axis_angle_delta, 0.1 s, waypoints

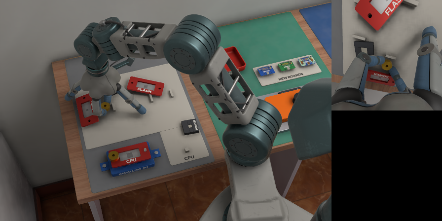R 591 -71 874, 0 0 -100, -38 92 0, 22, tips 0 -20 157, 112 0 148, 0 21 157, -112 0 148. Camera -20 461 1941, 35 -47 -81, -82 -58 -1

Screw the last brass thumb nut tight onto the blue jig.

position: 0.0 0.0 0.0; gripper: 0.8; thumb: 0.0 0.7 -0.3; index: -0.2 0.0 0.1; middle: 0.0 -1.2 -0.5; ring: 0.5 0.0 0.4
